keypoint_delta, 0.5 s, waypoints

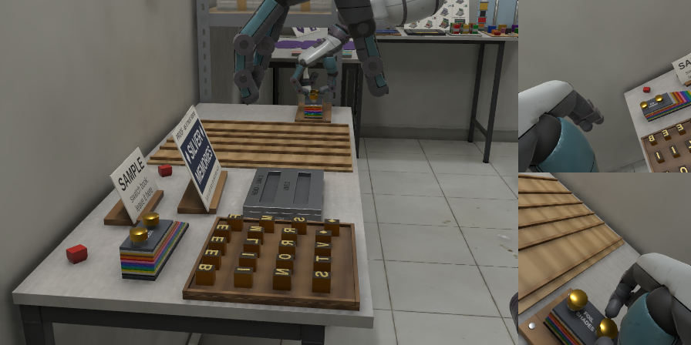R 153 350 1639, -2 100 0, -98 -2 -18, 14, tips 24 33 133, 26 82 135, 9 54 91. L 61 124 644, 0 100 0, 100 0 5, 119, tips 22 14 152, 30 -130 154, 6 -130 154. Base. Camera 415, 0 34 94, 100 0 0

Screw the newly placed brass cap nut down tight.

R499500499492499504509499495t500505500i500497500m500500501 L501500500499500500499500500 B500500500
